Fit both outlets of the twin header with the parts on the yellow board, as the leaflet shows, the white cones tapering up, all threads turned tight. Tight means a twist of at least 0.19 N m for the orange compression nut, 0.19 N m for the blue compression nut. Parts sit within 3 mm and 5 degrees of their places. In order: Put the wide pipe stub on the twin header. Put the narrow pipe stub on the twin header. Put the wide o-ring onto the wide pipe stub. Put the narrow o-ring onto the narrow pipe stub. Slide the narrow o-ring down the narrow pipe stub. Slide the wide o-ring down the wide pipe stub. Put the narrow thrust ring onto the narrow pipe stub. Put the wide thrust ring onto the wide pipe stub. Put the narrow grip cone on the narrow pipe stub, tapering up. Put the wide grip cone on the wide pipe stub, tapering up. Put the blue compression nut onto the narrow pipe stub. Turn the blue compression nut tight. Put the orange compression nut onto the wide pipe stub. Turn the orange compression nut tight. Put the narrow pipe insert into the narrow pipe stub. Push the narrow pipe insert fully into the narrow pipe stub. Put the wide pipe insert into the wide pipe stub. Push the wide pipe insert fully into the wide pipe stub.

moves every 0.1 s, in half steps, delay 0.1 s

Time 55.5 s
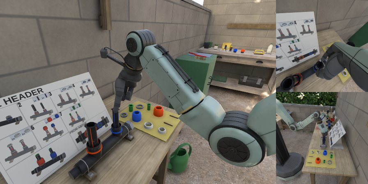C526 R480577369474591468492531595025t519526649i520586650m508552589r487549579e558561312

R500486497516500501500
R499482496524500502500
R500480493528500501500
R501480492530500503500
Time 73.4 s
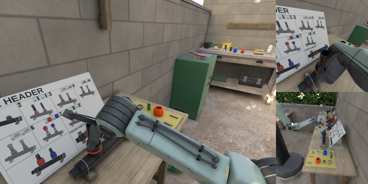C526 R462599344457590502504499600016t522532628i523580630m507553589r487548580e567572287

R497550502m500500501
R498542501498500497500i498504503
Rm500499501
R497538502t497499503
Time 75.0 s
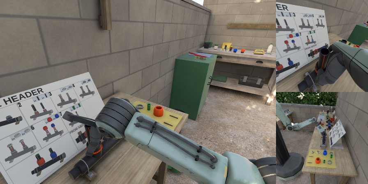C526 R462599344458591501504500600032t520522630i521593631m508553590r487548580e568572287

R500478500t502502499i501496499
R500468500t501504499
R500456500
R500440500
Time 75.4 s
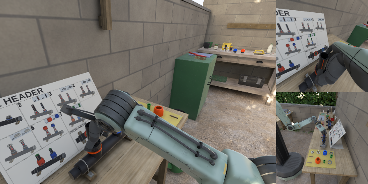C526 R461593344458591502504500600029t522523629i522589630m508553589r487548580e567571287

R498430501
R501436512500498497500
R507450527501496494500
R515458554498492491500
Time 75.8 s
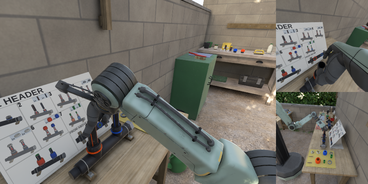C526 R462580346459591502503500600028t521524629i522589630m508553589r487548580e562569289

R524464579499488486500
R529474596500484483500
R529486600500480480500
R531498602503480478500
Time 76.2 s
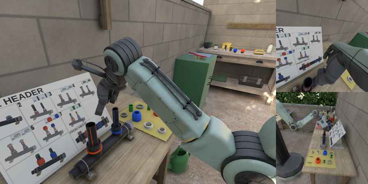C526 R468573363469595497492501600028t521524629i522589630m508553589r487548580e557565298

R529506600505480476500
R527518597505478476500
R527526597508476477500
R527534594509476476500
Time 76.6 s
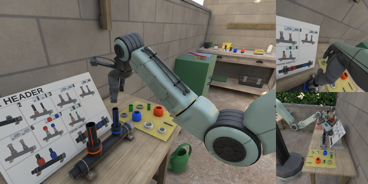C526 R475576385487599496476501597028t521524629i522589630m508553589r487548580e554560311

R527540590509478476500
R524550587511478477500
R523558582510478480500
R522566576511480482500
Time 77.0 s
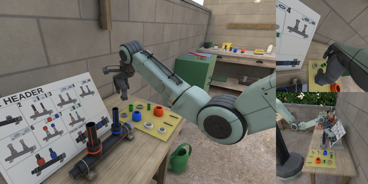C526 R481585405506600501459501591028t521524629i522589630m508553589r487548580e553555321

R521572572513482483500
R518576559512484486500
R512576543510488490500
R506564525508492494500
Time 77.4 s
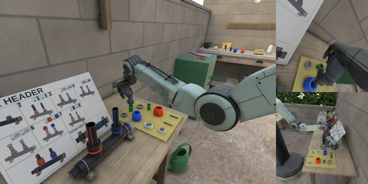C526 R486601420518598510447501585028t521524629i522589630m508553589r487548580e553551327

R502546509505494496500
R500526500
hold
hold
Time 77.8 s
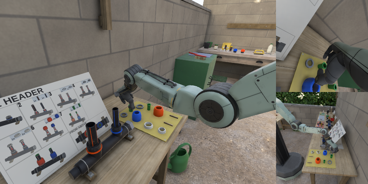C526 R487609423520597513445501583028t521524629i522589630m508553589r487548580e553550329

hold
hold
R494512495t500499501
R487526490503500500500t500503500i500496499m500500499r500500499
R480540487t501500500i500499500m499500500r500500501
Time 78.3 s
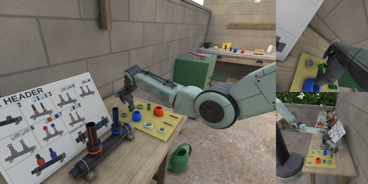C526 R487610422520597513445500583029t521523629i522589630m508553589r487548580e553550328

R479548485t500502499i500497499r500500499
R486542491t501500500i500501501m500500501r500500501
R496534495
R500524500t500499500
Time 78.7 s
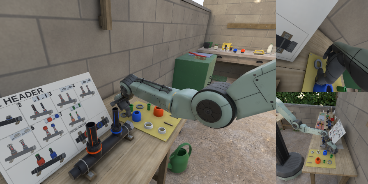C526 R483619420520597514445500583026t522525628i522586630m507553589r487549579e551549328

R500516500i500501500
R500506500
hold
hold
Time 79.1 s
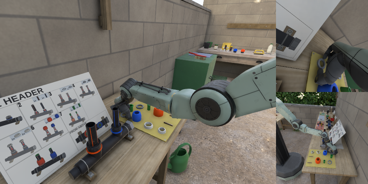C526 R483623420520597514445499583027t522524629i522588630m508553590r487548580e550548328

Rt500502500i500499500
Rt500505500i500496500
hold
Rt500504500i500496501
